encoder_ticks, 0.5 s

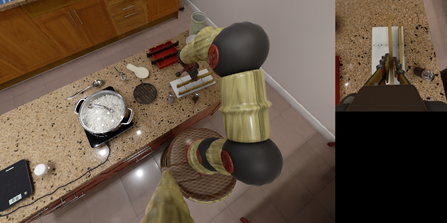R joints -2 -5 59 89 -40 38 108, 538 -90 85, 12 -39 -91, -96 -27 -1, 10. Torso joints 298. Base. Camera 32 183 853, 35 -6 -93, -15 -99 0
2023,1989,2717,3055,1595,2482,3280,10,298,0,0,2048

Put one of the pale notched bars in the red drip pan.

1995,2012,2668,3040,1607,2460,3114,0,298,0,0,2048
